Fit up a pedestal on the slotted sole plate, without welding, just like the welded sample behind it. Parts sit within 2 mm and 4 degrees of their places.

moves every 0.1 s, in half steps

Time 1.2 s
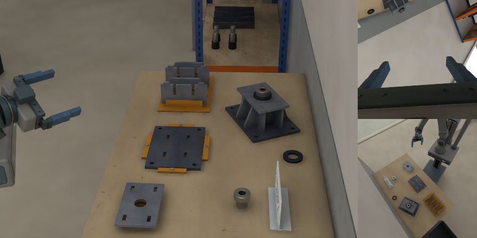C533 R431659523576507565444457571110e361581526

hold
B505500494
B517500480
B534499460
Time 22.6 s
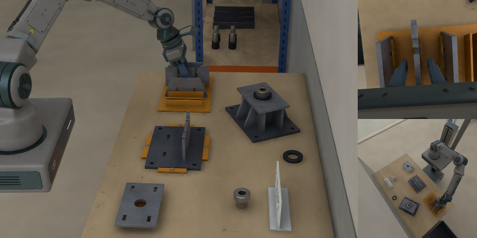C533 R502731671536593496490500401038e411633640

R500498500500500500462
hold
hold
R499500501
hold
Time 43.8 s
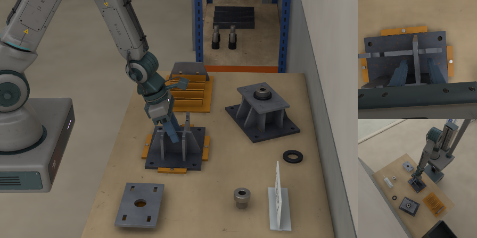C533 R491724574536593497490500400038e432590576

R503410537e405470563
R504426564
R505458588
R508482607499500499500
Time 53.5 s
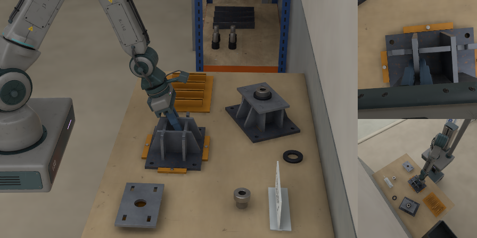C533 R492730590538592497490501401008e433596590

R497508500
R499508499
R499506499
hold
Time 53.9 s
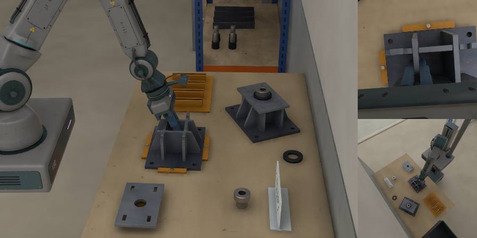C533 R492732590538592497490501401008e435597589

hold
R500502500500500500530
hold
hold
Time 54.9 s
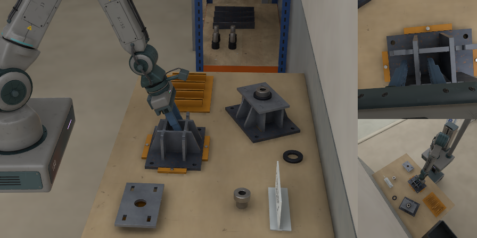C533 R492726590538592497490501401038e431595590

R497406494500496500505
R493410479500486500500
R489430460499476501511
R486462443497468503500
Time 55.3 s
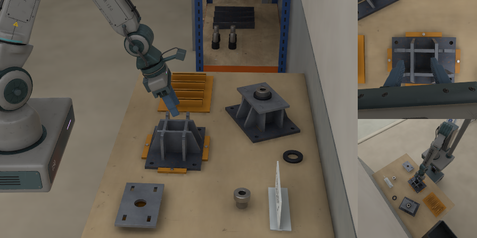C533 R491710584538593501502500400050e417585584

R485486436497462503506e499478411
R482498436497460503500e506484410
R482500436499460501506e504488414
R480500438499460501500e502492419
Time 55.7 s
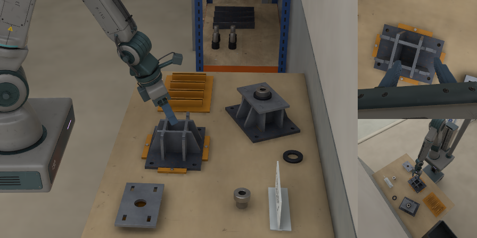C533 R487709572535593510529499404062e417582566

R480500438499460501507e497496429
R479500436497460503500
R480500435497460503507
R480500435499458501500
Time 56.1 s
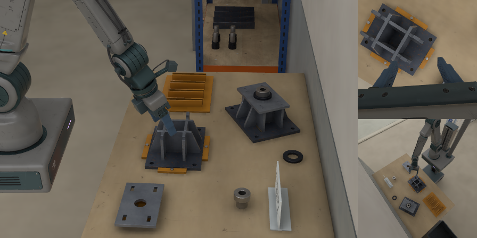C533 R483709560530594518554498416076e416581554

R480502435499458501506
R479502433499458501500
R479502433497460503507
R479500433497460503500
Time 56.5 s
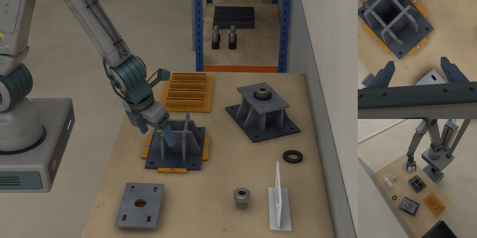C533 R479709546523594524576498435089e417582546

R480500435497460503506
R479500433497460503500
R479502433497460503507
R478502435500460503500
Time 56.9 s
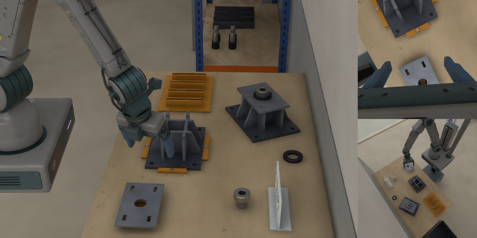C533 R475709533514595528591499458102e418583540

R478502435500460503506
R478512429497460503500
R476528425496462501500
R479548431499472501500
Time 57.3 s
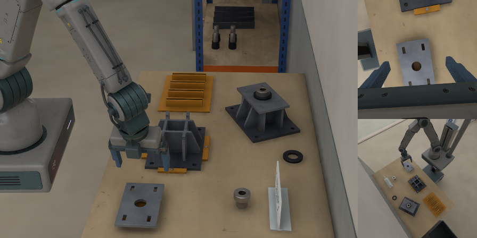C533 R470713519505595530599500484108e422586532

R483560441499482501500
R487558456e537534460
R492546472
R496524487500500500500
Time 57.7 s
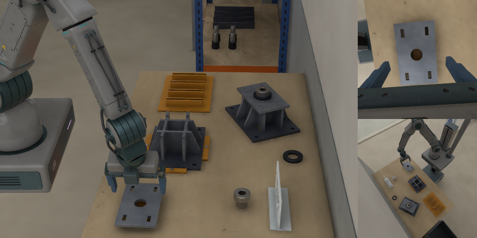C533 R468723511503595530599500489108e428593523

R499510496
hold
R500500500
hold
R500508503
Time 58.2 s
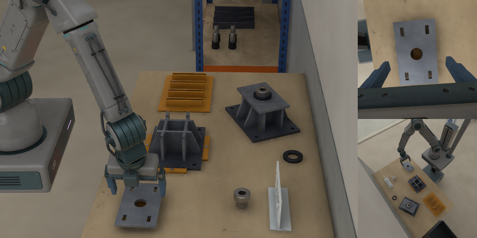C533 R468724511503595530599500490108e429594522

R500526511
R499548518
R499564521
R500564520
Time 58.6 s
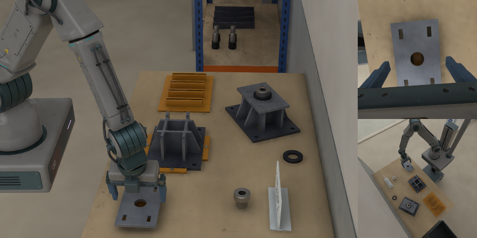C533 R468732514503595530599500490108e433598519

R501554516
R500536511
R500518506
hold
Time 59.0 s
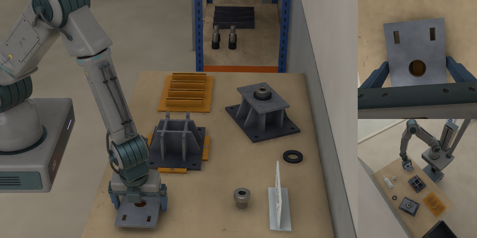C533 R468740516503595530599500489108e437603515

hold
R500500500500498500460
R500500500500498500460
R500500500500500500460
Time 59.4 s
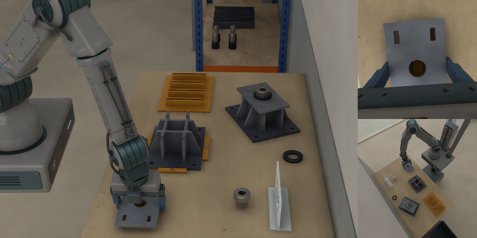C533 R468740516503595530600500490099e437603515

R500500500500500500490
R500500500500500500490
R500500500500500500490
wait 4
R500480500
R501458501
R501428504
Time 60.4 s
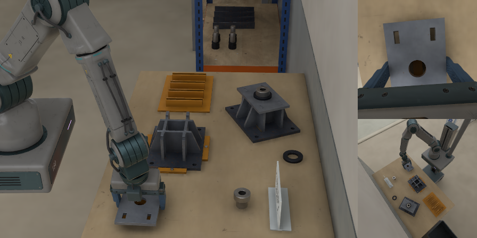C533 R468737516503595530599501490100e436601517

R503404511
R510398530e456442569
R520410554e462450572
R527438581e477466565
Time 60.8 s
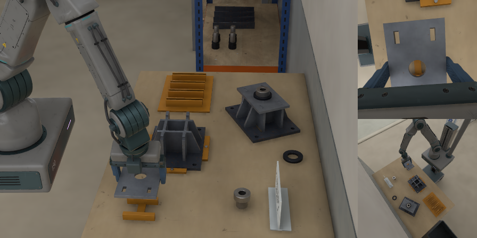C533 R470719522503595530599500490100e427590529

R531464596e489480554
R532482603e500490545
R535490603e507496541
R534494605e514500542
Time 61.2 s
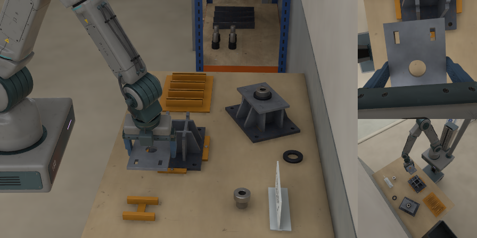C533 R476715542502595530599501490100e427587539

R534494605
R535494606
R534494605
R534494605
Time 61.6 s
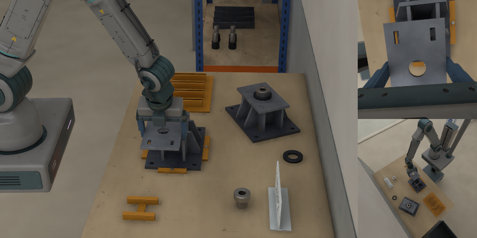C533 R483715563502595530599501490100e431588547

R532496603
R530502592
R522510574
R515518544
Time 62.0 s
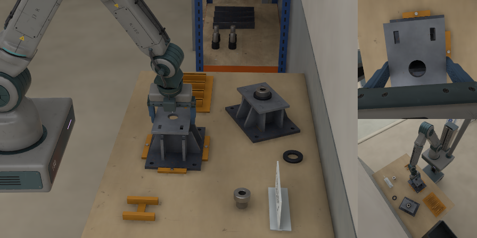C533 R489717581502595530600501490100e436591555

R507522518
R500514503
hold
hold
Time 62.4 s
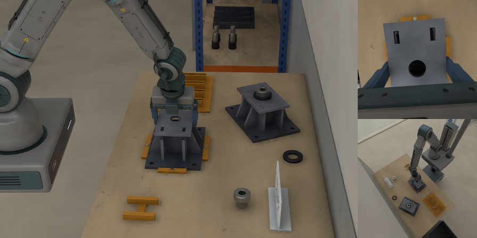C533 R490721584502595530599501490100e439593556

hold
R500496497
hold
R500500497
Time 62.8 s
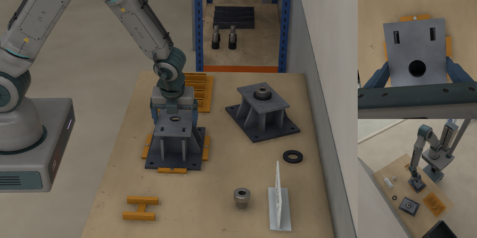C533 R490721584502595530600501490100e439593556

R500502500
R500504500
R500504500
R499504499
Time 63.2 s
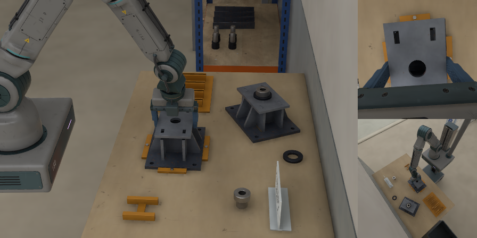C533 R490723584502595530600501490100e441594556

R499504499
R499506499
hold
R499498499
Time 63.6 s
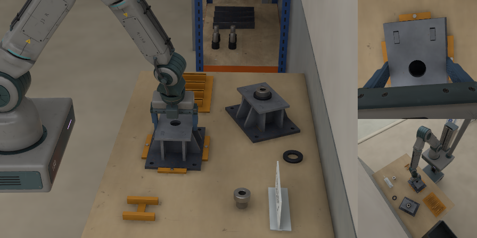C533 R490724584502595530599501490100e442595555

hold
hold
R500500500500500500510
hold
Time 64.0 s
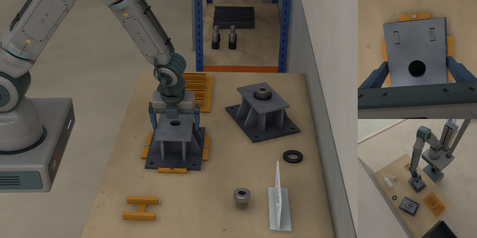C533 R490724584503595530600500490110e442595555

hold
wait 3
R500480500
R500456500e467476515
R503428500500502500500e449466517
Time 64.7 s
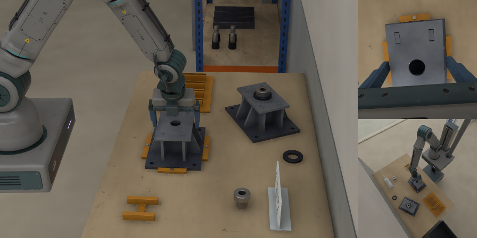C533 R490721584502595530600501490110e439593556

R510420499500508500497
R533440493500520500500
R554472489501530499500
R568496486503536497500
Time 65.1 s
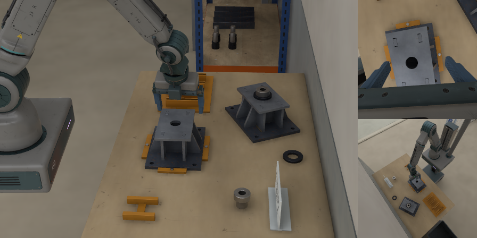C533 R496709583507595530598500478107e433589558

R571500486503538497495
R566500485503540497500
R568500486503540497497
R569500485503540497500
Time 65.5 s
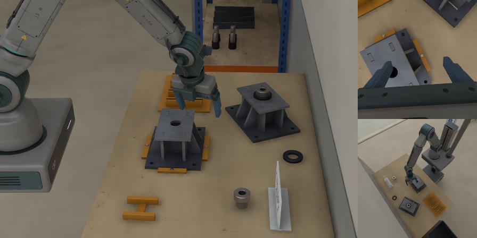C533 R510709580516595528588499453099e438592559

R571498483500540497497
R569498485500540497500
R568500486501540496500
R568500483503540497500
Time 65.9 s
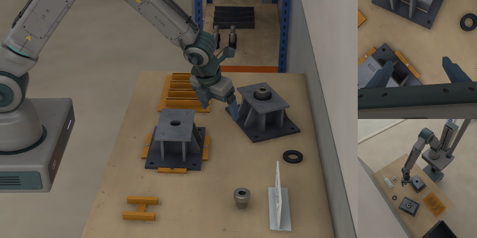C533 R523709577525594524572499430096e443596562

R568498483501540496495
R568498483501538496500
R566500485501538496497e527528535
R567500482503540497500
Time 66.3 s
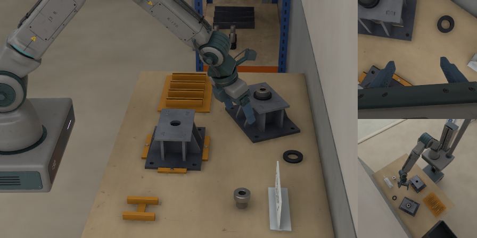C533 R537709573532593517550499413088e449601568

R566500485503540497497
R568500483501540496500
R568502483501538496500
R571516483501536496500
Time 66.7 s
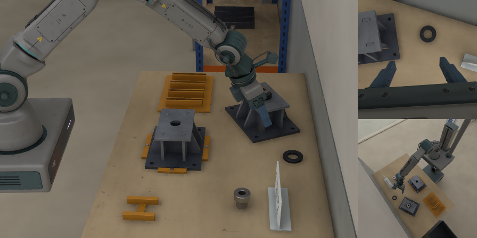C533 R551709570537592509525499403085e455609574

R575534482500534497497
R568554483501524499500
R555562487501516499500
R538556490
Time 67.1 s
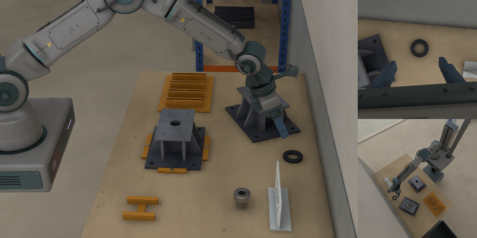C533 R564719567539592503506500400082e464623577

R525542494
R511522497
R503508497
hold
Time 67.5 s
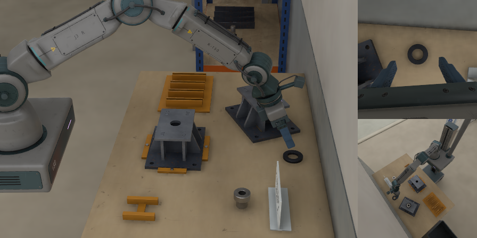C533 R567724566539592502505500400082e467629577

hold
hold
R506514500
R510532501
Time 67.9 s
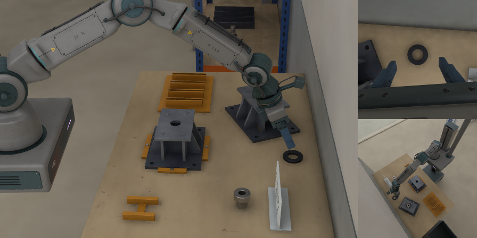C533 R568726566539592502505500400082e468630576

R516550501
R517556500
R518552499
R516544499
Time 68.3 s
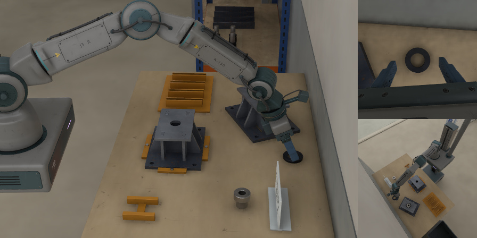C533 R571736566539592502505500400082e472638575

R513534501
R507524501
R504512501
hold
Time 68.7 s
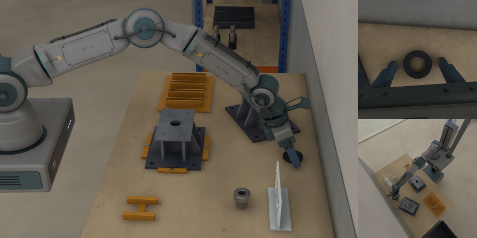C533 R573741566539592502505500400082e474643575

hold
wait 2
R500500500500500500460
R500500500500500500460
R500500500500500500460
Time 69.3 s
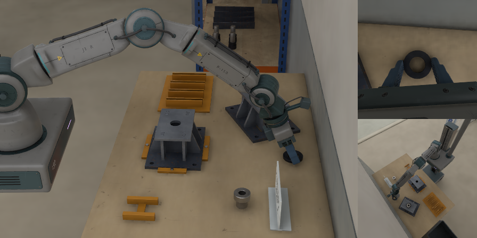C533 R573740566539592502505500400054e474644575

R500500500500500500490
R500500500500500500490
R500500500500500500490
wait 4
R500478500
R500454500
R501420499e483458508
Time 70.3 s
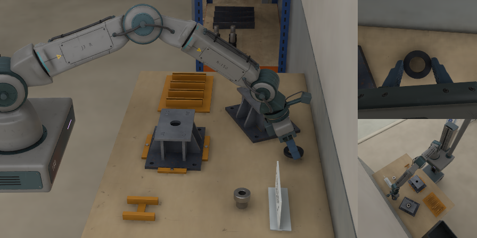C533 R573735566539592502505500400053e473641575

R497402500e479450513
R486390503
R466396506500498500500
R435424511500496500500
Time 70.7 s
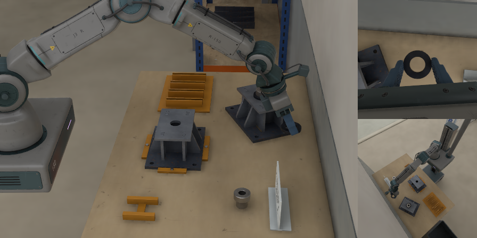C533 R569714567540592503506500400053e467628577

R408456515500494500500
R390484522499492501500
R384494522499492501500
R384500522500492503500
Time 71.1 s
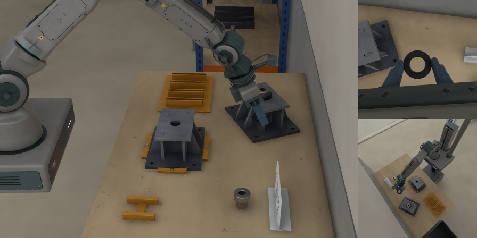C533 R547711571540592504512500401053e454609579

R383502521501494501500
R383500521501492501500
R384500522500492500500
R384500522499492501500
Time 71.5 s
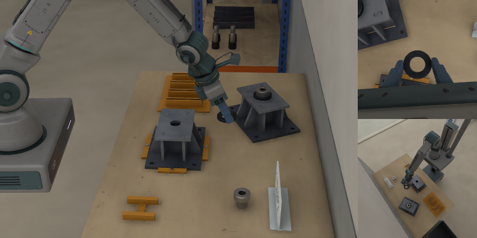C533 R524711576540592507517500401053e440596575

R383502524500492503500
R384500522501492501500
R385500521501494501500
R395506520500494500500
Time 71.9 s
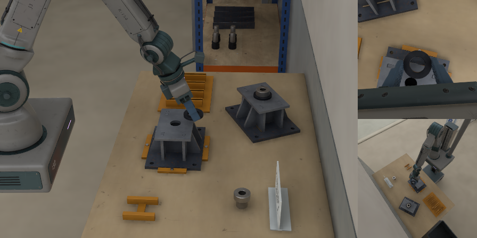C533 R501711580539592509522501402053e428587571

R409514520499494501500
R442522510
R472528506501498501500
R493520501
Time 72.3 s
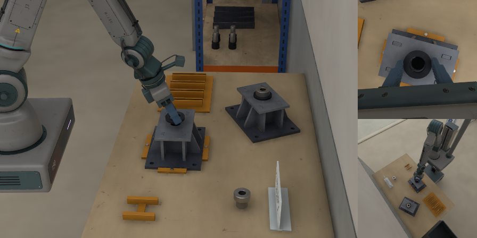C533 R490716583538592510524500403053e425585567

hold
hold
hold
hold
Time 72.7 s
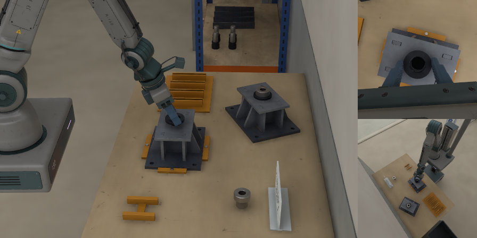C533 R490716583538592510524501403053e426585566

R500502500
R500506500
R501510499
R501508499
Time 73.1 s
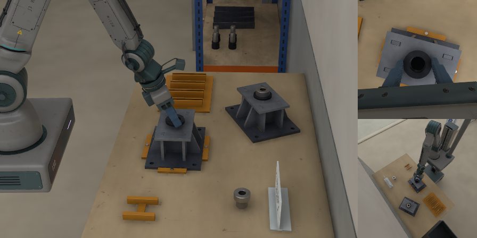C533 R490717582538592510524501403053e427586565

R500506500
R500506500
R500506500
hold
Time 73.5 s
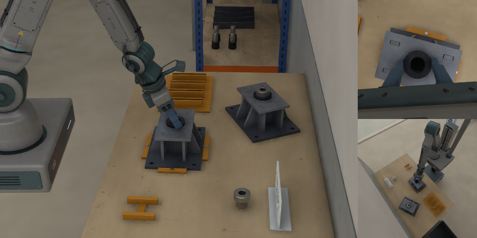C533 R491718582538592510524500403053e429587565

hold
R500500500500500500520
hold
hold
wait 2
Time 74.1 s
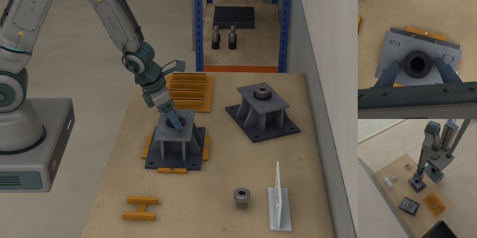C533 R491718582538592510524500403073e429587565

hold
R499482499
R501462496
R510444482500504500500
R521446462499510501500e453484532
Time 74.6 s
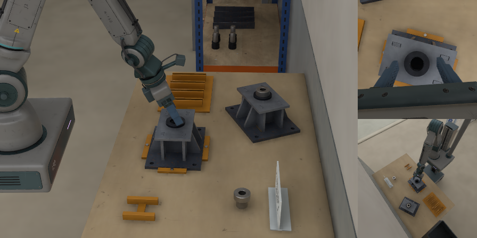C533 R491712581538592510523500403073e422584567

R538464434499518501500e483496520
R550486414499522501497e517508503
R558500400500524503500e540516489
R558504397500524503500e547520487
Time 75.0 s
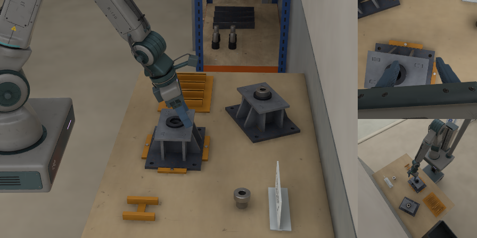C533 R500708566538592504510500400070e423585569

R558504397499526501500
R557504398499526501500
R557504398499526501500
R557504398500524500497
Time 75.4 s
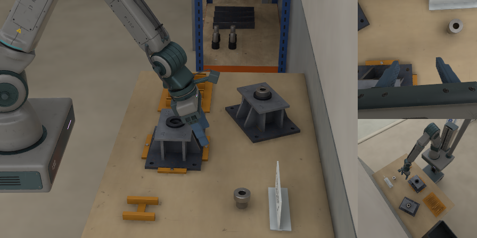C533 R512709545536593497492500400070e433590567

R555506400500524500500
R555510403500522503500
R550524411499518501500
R544536425500512500500
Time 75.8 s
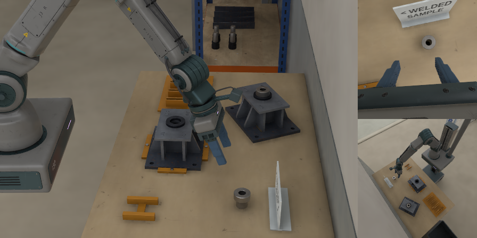C533 R522711526534594492477500403067e445597562

R530538445500508500500e544538476
R520530466e533528485
R509516486e516514493
Re504504496
